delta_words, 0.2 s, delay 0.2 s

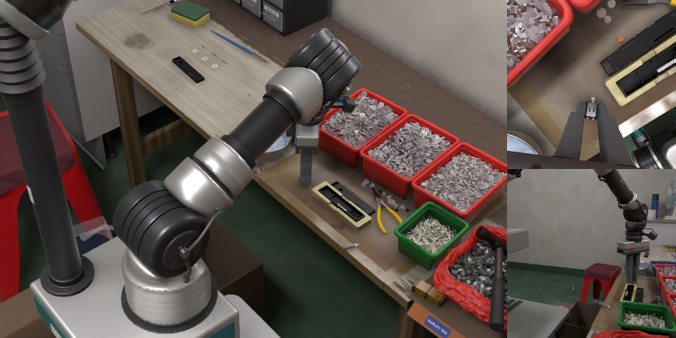R 101 1283 1381, 0 100 0, -8 0 -100, 18. Camera 1304, -1 67 74, 100 1 0

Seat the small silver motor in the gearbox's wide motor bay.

R right 4 up 32 near 3 cw 3 close 4
